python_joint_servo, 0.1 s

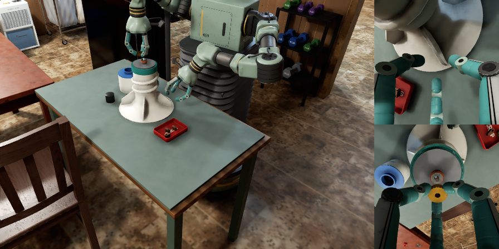R joints 122 28 -107 95 -95 106 -164, 489 -126 1033, 0 0 -100, 98 21 0, 22, tips 0 -18 146, 17 9 146, -16 10 145. L joints 87 30 -99 133 -149 73 -54, 418 -11 845, 33 -47 -82, -82 -57 0, 43, tips 0 30 146, 25 -15 146, -26 -15 147. Torso joints 272. Base. Camera 1353 663 1550, -67 -43 -61, -56 83 3
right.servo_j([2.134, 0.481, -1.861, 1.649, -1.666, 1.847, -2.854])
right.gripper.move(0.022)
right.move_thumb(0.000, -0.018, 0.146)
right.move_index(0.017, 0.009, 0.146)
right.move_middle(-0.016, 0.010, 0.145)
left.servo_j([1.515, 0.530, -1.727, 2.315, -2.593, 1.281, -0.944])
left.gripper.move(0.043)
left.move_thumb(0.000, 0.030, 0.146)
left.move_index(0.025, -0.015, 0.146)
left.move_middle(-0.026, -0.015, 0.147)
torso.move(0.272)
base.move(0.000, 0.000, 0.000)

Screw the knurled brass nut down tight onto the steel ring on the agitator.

right.servo_j([2.127, 0.478, -1.846, 1.688, -1.665, 1.833, -2.804])
right.gripper.move(0.007)
right.move_thumb(0.000, -0.007, 0.140)
right.move_index(0.000, 0.000, 0.136)
right.move_middle(-0.001, 0.003, 0.137)
left.gripper.move(0.044)
left.move_index(0.026, -0.015, 0.146)
left.move_middle(-0.026, -0.015, 0.146)
